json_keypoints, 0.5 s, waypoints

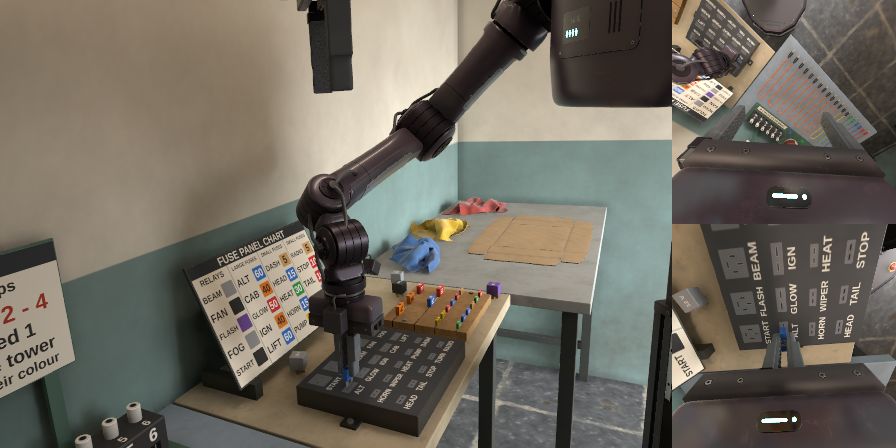R 461 -113 74, 0 0 -100, -80 60 0, 8. L 499 116 515, 0 0 -100, 0 100 0, 110. Base. Camera 578 645 498, -14 -96 -24, -99 16 -5
{"right": {"points": [461.3, -112.9, 193.5, 472.3, -121.3, 73.5, 450.3, -104.6, 73.5]}, "left": {"points": [499.1, 116.2, 635.4, 498.8, 181.3, 515.4, 498.8, 51.3, 515.3]}, "base": [0.0, 0.0, 0.000]}

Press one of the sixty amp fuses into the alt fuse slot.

{"right": {"points": [460.6, -112.1, 181.6, 468.5, -118.1, 61.6, 452.6, -106.0, 61.6]}, "left": {"points": [499.0, 116.1, 635.4, 498.9, 181.2, 515.5, 498.8, 51.2, 515.4]}, "base": [0.0, 0.1, 0.000]}
